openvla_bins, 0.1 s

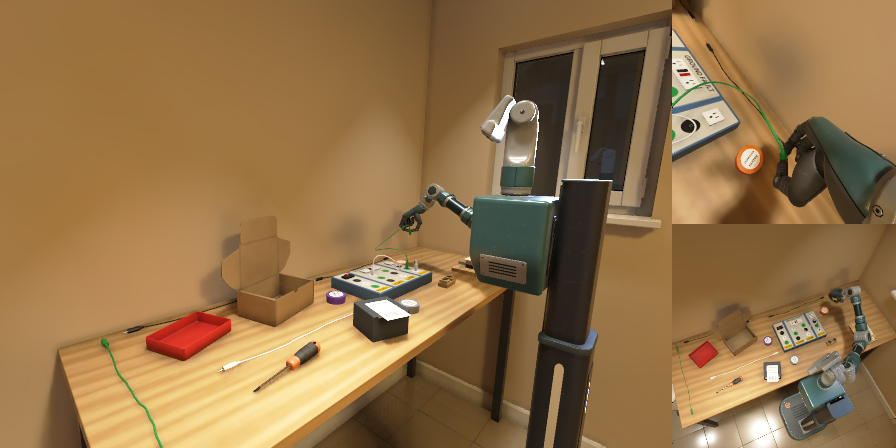R 352 42 1564, -2 99 13, -93 -7 36, 2, tips 18 35 107, 18 58 108, 6 45 63, -10 43 56, -22 42 51. Base. Camera 453, 2 -99 -16

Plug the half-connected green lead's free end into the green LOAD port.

121 120 113 117 137 134 0 128 128 128 128 128 128 128 128 128 128 128 128 128 128 128 128 128 128
